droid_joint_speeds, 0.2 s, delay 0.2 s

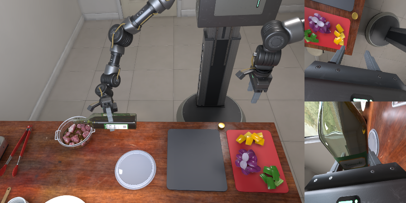R joints 7 57 -40 59 28 40 153, 550 -581 116, 94 34 -3, 1 -13 -99, 61. L joints 100 5 -108 104 -71 5 98, 460 40 215, 0 0 -100, -100 0 0, 59. Torso joints 794. Camera 1135 -288 963, -65 -10 -76, -6 100 -8

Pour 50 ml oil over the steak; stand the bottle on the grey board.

[0.05, 0.22, -0.18, 0.17, 0.01, -0.24, -0.54, 0.53, 0.00, 0.00, 0.00, 0.00, 0.00, 0.00, 0.00, 0.46, 0.000]
